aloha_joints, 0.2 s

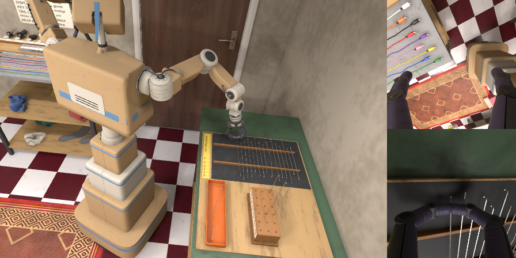R joints 96 8 119 96 49 -6 -126, 336 -585 18, 9 -22 -97, 39 -89 24, 0, tips 0 -7 129, 0 5 130. L joints -21 131 18 104 -70 34 -145, 349 468 245, 0 0 -100, -1 -100 0, 126, tips 0 75 146, 0 -74 147. Torso joints 542. Base. Camera -744 -770 1030, 68 28 -68, 46 -88 9
[-0.364, 2.292, 0.322, 1.816, -1.220, 0.593, -2.534, 1.00, 0.000, 0.075, 0.146, 0.000, -0.074, 0.147, 1.679, 0.145, 2.084, 1.668, 0.847, -0.107, -2.204, 0.00, 0.000, -0.007, 0.129, 0.000, 0.005, 0.130, 0.542, 0.000, 0.000, 0.000]

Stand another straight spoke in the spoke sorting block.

[-0.364, 2.292, 0.322, 1.817, -1.220, 0.593, -2.534, 1.00, 0.000, 0.075, 0.146, 0.000, -0.074, 0.147, 1.724, 0.210, 2.058, 1.597, 0.940, 0.025, -2.222, 0.00, 0.000, -0.004, 0.128, 0.000, 0.001, 0.128, 0.542, 0.000, 0.000, 0.000]
